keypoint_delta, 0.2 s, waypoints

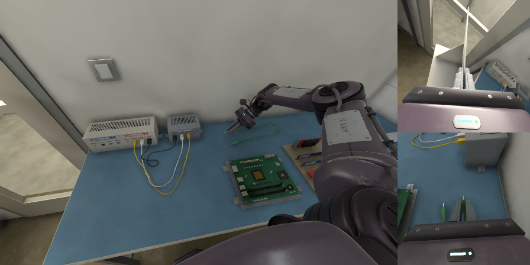R 166 556 552, -67 72 -18, -25 1 97, 9. L -677 221 26, -30 63 71, 72 -34 61, 3. Base. Head -25 46. Camera 599, 0 72 69, 100 0 0

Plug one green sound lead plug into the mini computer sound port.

R488472457502511537514512520 L501499498497500498503497504 B500500500
